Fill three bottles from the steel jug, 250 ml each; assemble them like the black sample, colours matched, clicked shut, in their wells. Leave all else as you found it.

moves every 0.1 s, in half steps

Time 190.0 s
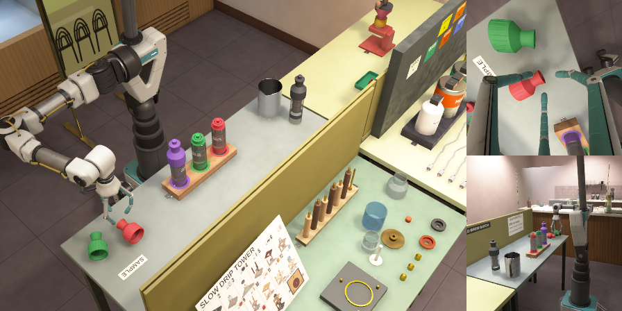C547 R395865520500600500516500599056t500466699i530517700m471517699e313794557

hold
hold
hold
hold
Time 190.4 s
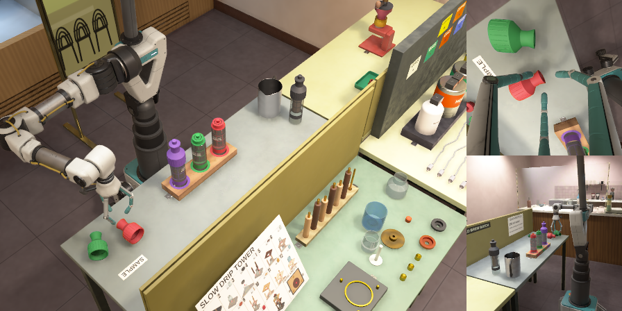C547 R395864520500600500516500599056t500466699i530517700m471517699e313794556

hold
hold
hold
R501522501
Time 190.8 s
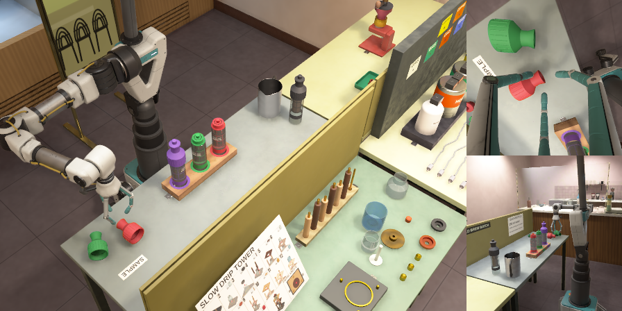C547 R395865520500600500516500599056t500466699i530517700m471517699e313794556

R501546501500498500500
R500564503
R500562503t500502500i497499500m502499500
R500542503t500508500i492496500m507496500
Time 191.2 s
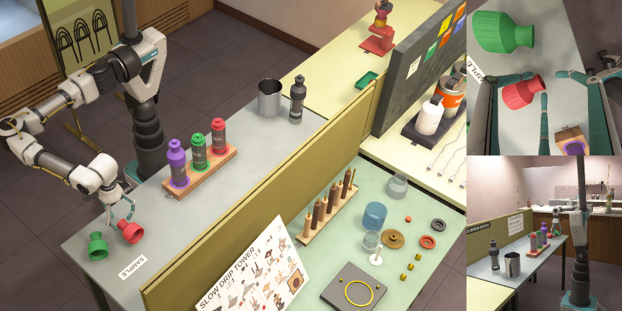C547 R395875520500600500516500599053t500467699i529516700m472516699e314794556

R500522503t500511500i489494500m510494500
R500508503t500511500i490494500m510494500
Rt500499500i500500499m500499500
R500500503m499498499
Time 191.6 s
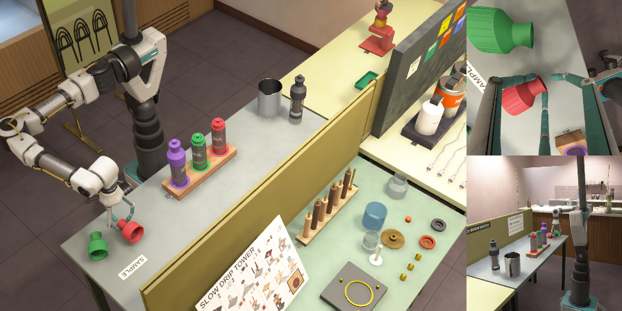C547 R395877520500600500516500599040t500472700i520512699m477515700e314794556

hold
Rt500504499i499499500m503497499
R500498503
hold
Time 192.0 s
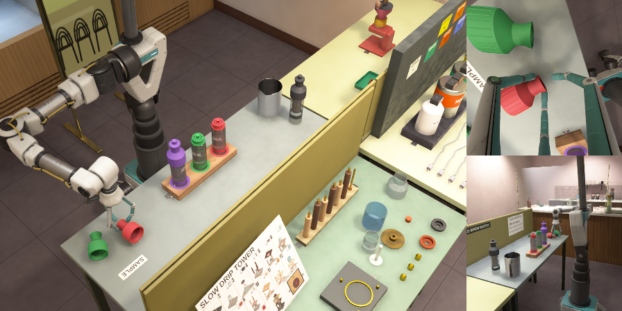C547 R395877520500600500516500599040t500473699i521512699m477514699e314794556

hold
R506476500t500502500
R510454496m502496499
R518434490
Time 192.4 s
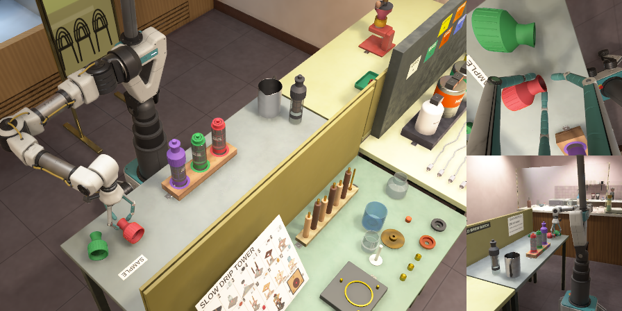C547 R396873519500600500516500599040t500472699i520512699m476514699e314794556

R521428487
R524432485
R521442484
R514462492
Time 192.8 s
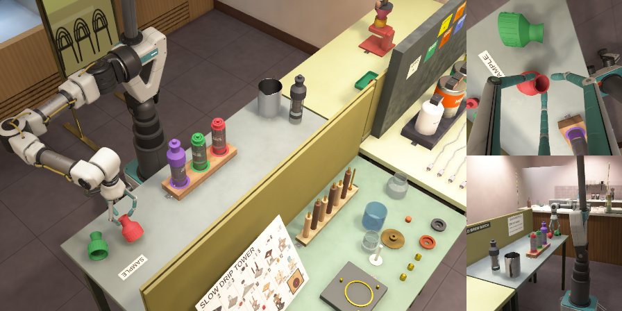C547 R400863516500600500516500599040t500472700i520512699m476514699e318793553

R507478496
hold
R500494503
hold
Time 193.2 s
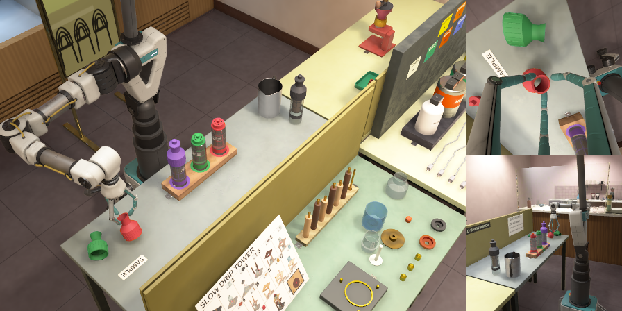C547 R400861515500600500516500599039t500472700i520512699m476514699e319792552

hold
R500496503
hold
R501498501503500506500
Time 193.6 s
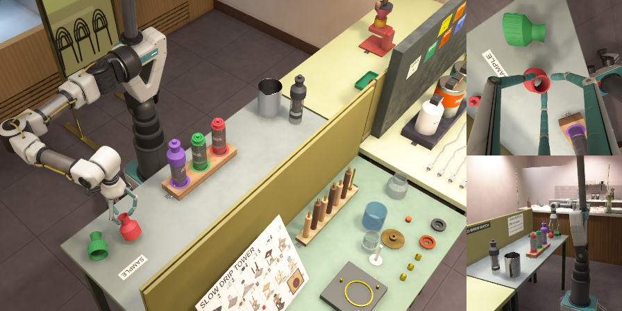C547 R400861515500600500516500599039t500472700i520512699m476514699e319792552

R503500500508500511500
R507502499514500520500
R508504497520500526500
R508504497523500528500
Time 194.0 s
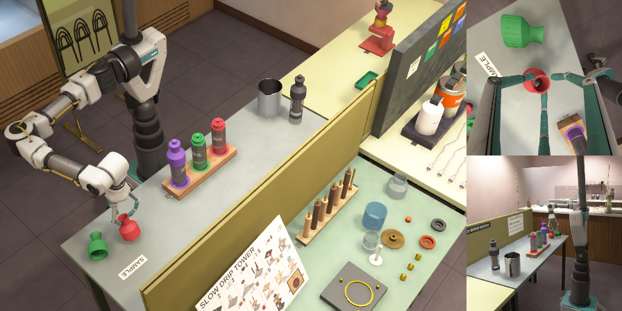C547 R400862515488599509516493598039t500472700i520512699m476514699e326791547

R508504497523500528500
R507504499518500524500
R506502500514500517500m502498500
R501504501t500501500m501499500
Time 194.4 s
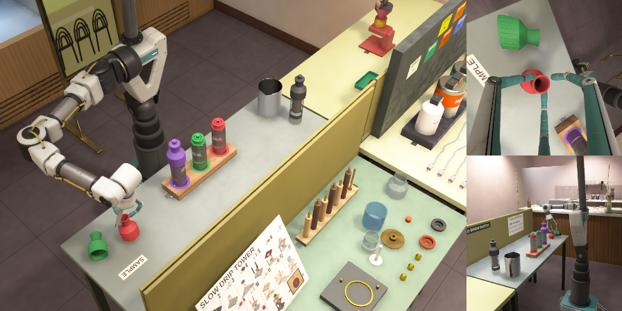C547 R401863515476595520518484597039t500473699i520512699m476514699e338791541

R499506501t500499500m499500500
R497508503494500494500t500498500i501501500m499501500
R499508504487500487500t500497500i502501500m498501500
R499508504480500477500
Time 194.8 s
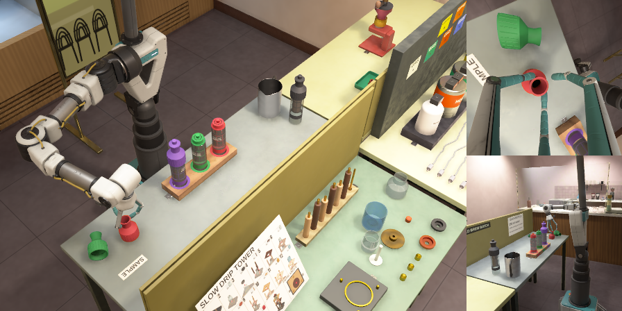C547 R401865515479596517517487598043t500470700i522512699m475515699e337791542

R499508504475500469500i504502500
R499510504473500467500
R500510503476500470500t500501500i503502501
R504508499483500480500
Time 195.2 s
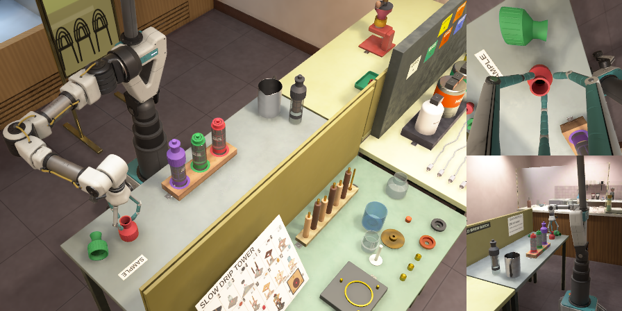C547 R402867514496600502516498599047t500470700i526515699m474515699e324793548

R508508494492500489500
R510504493
R507502496
hold
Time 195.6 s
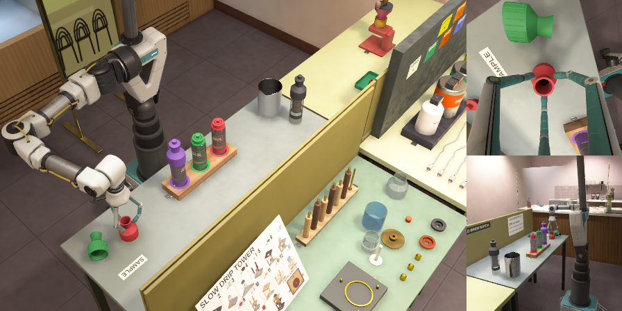C547 R403868513500600500516500599047t500470700i526515700m474515699e322793550

hold
R500498503
hold
hold
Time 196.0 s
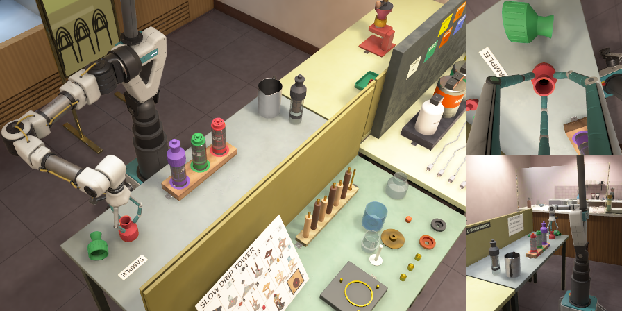C547 R403868513500600500516500599047t500470700i526515700m474515699e322793550

R500500503t500506500i495497500m505497500
R503502503t500511500i490494500m510494500
Rt500503499i496498499m504498499
Rt500507498i490494497m510494497
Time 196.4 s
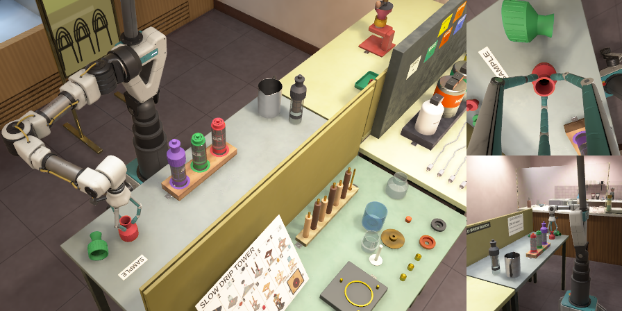C547 R404869513500600500516500599033t500477699i520511699m480512699e323793549

R500498503t500509497i488493496m512493496
hold
hold
R507470504
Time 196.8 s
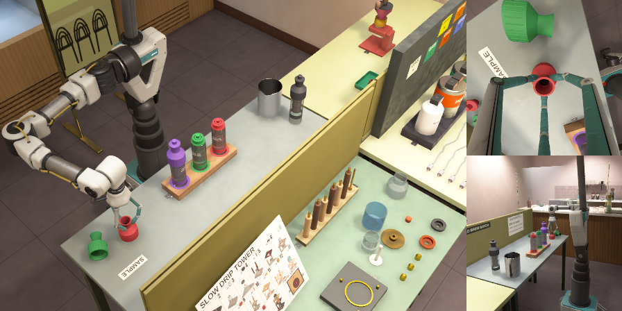C547 R404869513500600500516500599029t500479699i518510699m482511699e323793549

R518444507500502500500
R547418516499506499500
R573410526500508500500
R595412536500510500500t500509498i487493496m513493496e572474459
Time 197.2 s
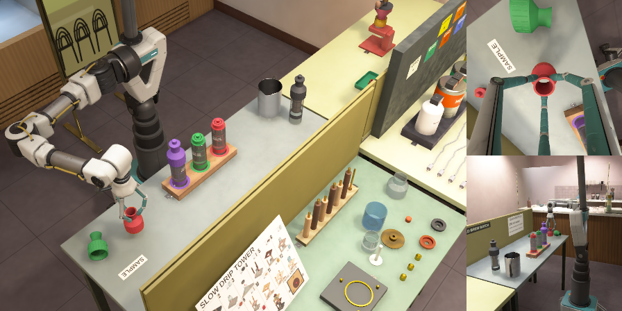C547 R412856515500600500519500598029t500479699i518510699m482511699e327791547

R605416543500510500500t500511497i485492495m514492495
R607424551500510500500t500512496i484491494m516491494
R606428558500510500500
R606432564500510500500t500511497
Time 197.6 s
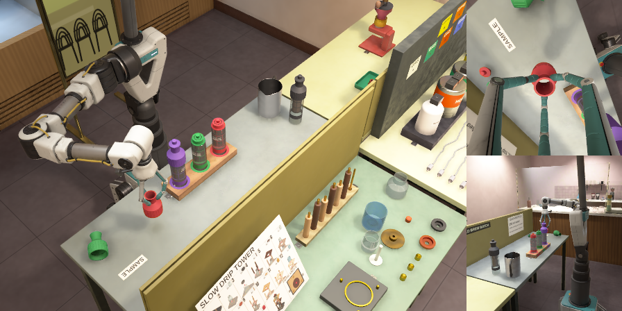C547 R430844523500600500525500597028t500481698i519510699m482510699e342786540

R604434568500510500500e598466473
R602436577500510500500i482493494m518492494e595464479
R599438582500510500500e595460485
R596442588500510500500
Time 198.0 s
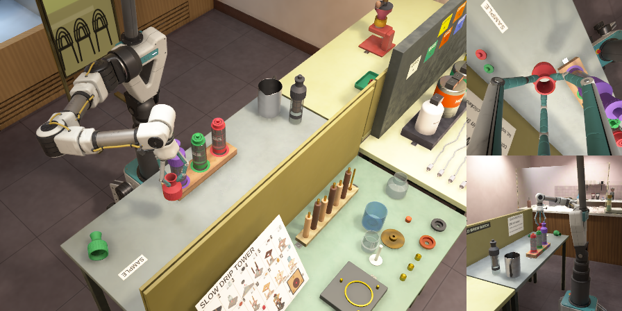C547 R448833536500600500531500595028t500481698i519509699m481510699e359780535

R592444592500510500500t500509498i481494494m518493494
R586446598500510500500
R582446602500510500500
R578448606501510499500
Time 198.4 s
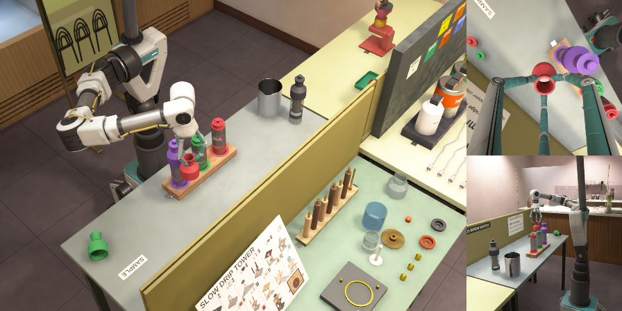C547 R463824552499600500536501593028t500480698i518511699m482510699e377773535

R573450610501510499500
R568454613501510499500
R563456618500510500500i483491494m519494494e588458526
R558458623500510500500
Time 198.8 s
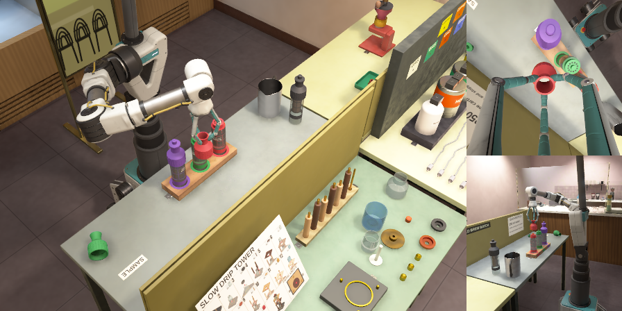C547 R475817571499600500542500591028t500480698i518511699m482511699e394767538

R552462626500510500500
R546464629501510499500
R539470633501508499500e569442547
R532478634501506499500e568444551
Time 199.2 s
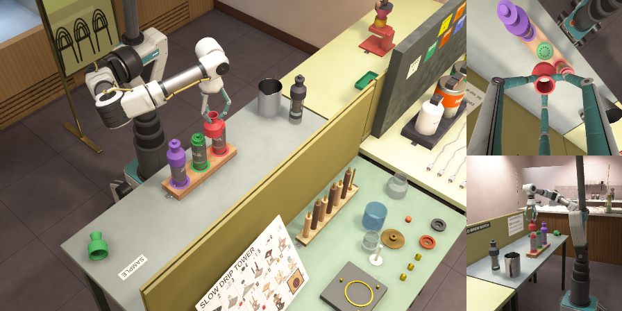C547 R483811593500600500547500588028t500480698i518511699m482511699e408759545

R525490633500504500500e564452550
R515508609
R510522575
R503522542t500507498i485494495m515494495
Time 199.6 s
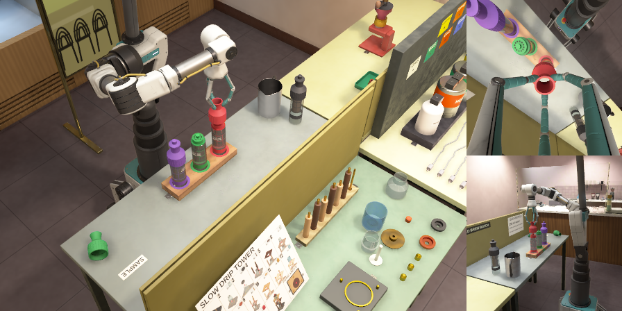C547 R486813610499600500548501588028t500480698i518511699m482512699e419752553

R499514521t500505498i488496496m512495496
Rt500505499i487495496
Rt500506499i486494496m513495496
R500498503t500508498i484493495m515494495
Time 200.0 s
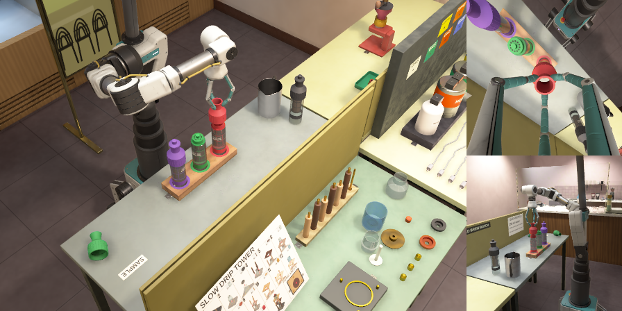C547 R486814611500600500548500588029t500480699i518511699m482512699e420753553

Rt500509497i482492494m517493494
Rt500510497i481492493m518492494
hold
hold
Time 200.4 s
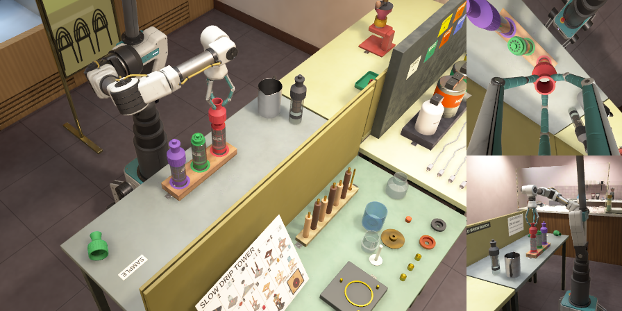C547 R486814611500600500548500588028t500481698i518511699m482512699e420753553

Ri482492494
hold
hold
R501510501501502501500
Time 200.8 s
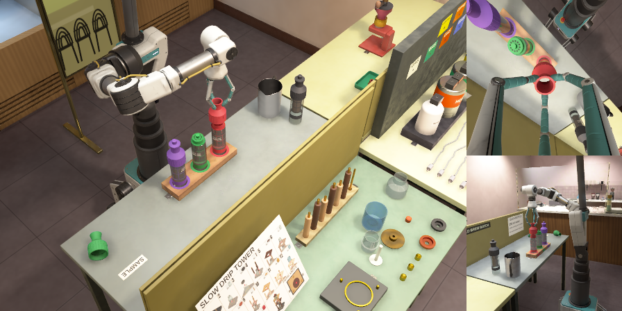C547 R486814611500600500548500588028t500481698i518511699m483512699e420753553

R503522500504502501500
R503534500
R501540501
R500542503
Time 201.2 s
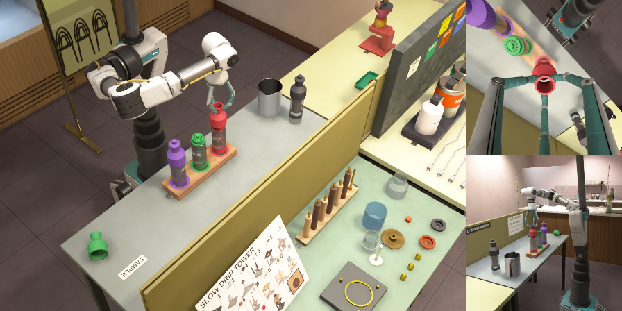C547 R486820611499600502549499587028t500481698i518511699m483512699e420756552

R500538503
R500528503
R500520503
R500512503
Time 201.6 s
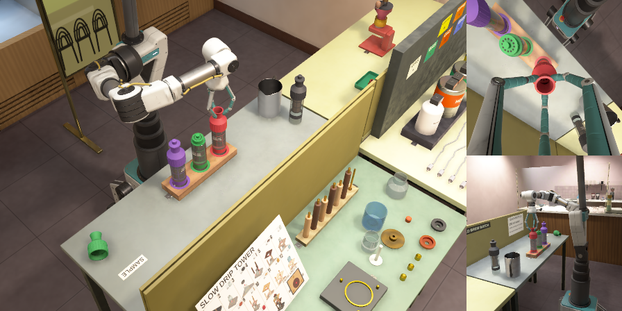C547 R486826611499600502549499587028t500481698i518511699m483512699e421759551

R500510503
R500510503t500509498i481493494
R500512503
R499512504
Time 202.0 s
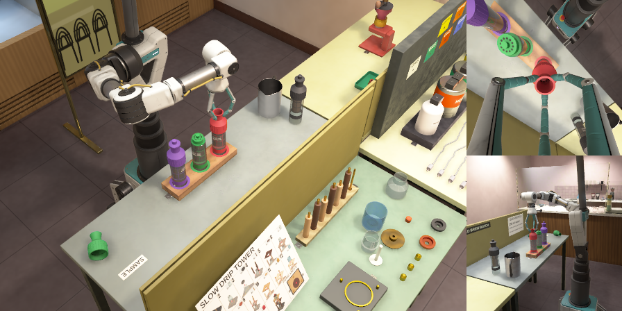C547 R486828611499600502549499587028t500481698i518512699m482512699e421760550

R499512504
R500514503
R501518501
R501522501
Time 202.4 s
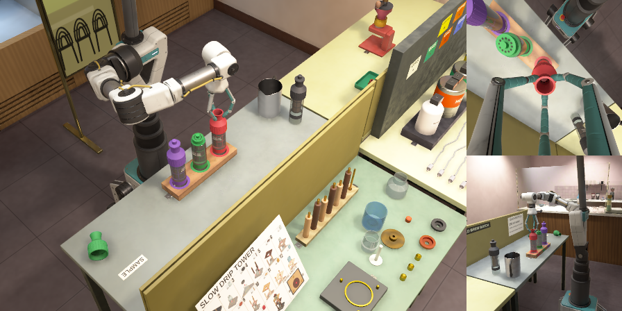C547 R486829611499600502549498587028t500481698i518512699m483511698e421760550

R500526503
R501530501t500510497i484490495m515490495
R501532501
R501532501
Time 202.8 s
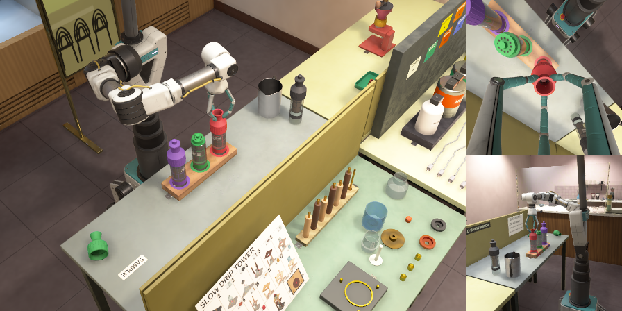C547 R486830611500600502549498587028t500480698i518510698m482510697e421761550

hold
R500530500
hold
hold
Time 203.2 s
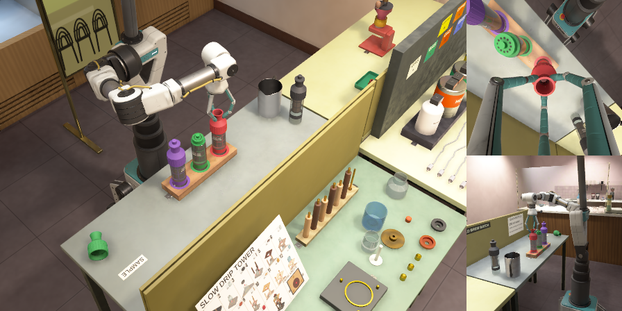C547 R486830611500600502549498587028t500480698i518510698m482510697e421761550

R500512500t500519494i475486491m524486491
R500498500t500518494i476487491m523487492
R501496501t500506499i492495498m508495498
R500498503t500499500i501500500m499500500
